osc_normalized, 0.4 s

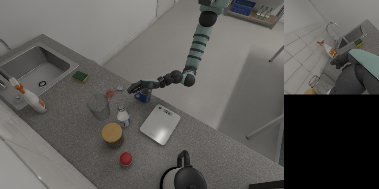R 698 -75 1099, 97 0 -22, 0 -100 0, 96, tips 15 -12 123, 26 105 124, 5 106 125, -16 106 122, -40 102 103. Base. Camera 1064 196 1758, -48 -32 -82, -57 82 1

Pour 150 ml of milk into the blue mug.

[-0.001, -0.001, -0.126, 0.000, 0.000, 0.000, -1.00, 0.000, 0.000, 0.000, 0.000, 0.000, 0.000, 0.000, 0.000, 0.000, 0.000, 0.000, 0.000, 0.000, 0.000, 0.000, 0.000, 0.000, 0.000]
